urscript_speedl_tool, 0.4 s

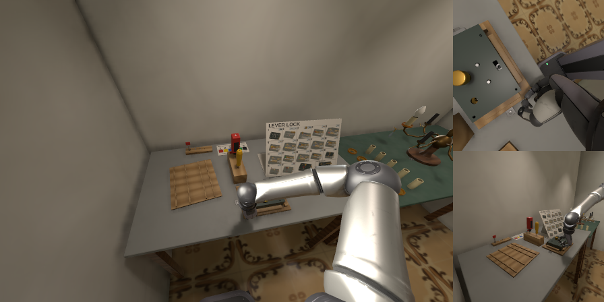R 88 616 322, -13 71 69, 32 69 -65, 0, tips 14 29 91, 16 46 92, 6 37 56, -8 34 50. Base. Camera 1512, 0 68 73, 100 0 0

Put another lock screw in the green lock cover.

speedl(in_tool([0.092, 0.031, -0.022, 0.39, 0.21, -0.96]), a=5)
rq_move(255)
set_thumb([0.000, 0.000, 0.000])
set_index([0.000, 0.000, 0.000])
set_middle([0.000, 0.000, 0.000])
set_ring([0.000, 0.000, 0.000])
set_base([0.000, 0.000, 0.000])
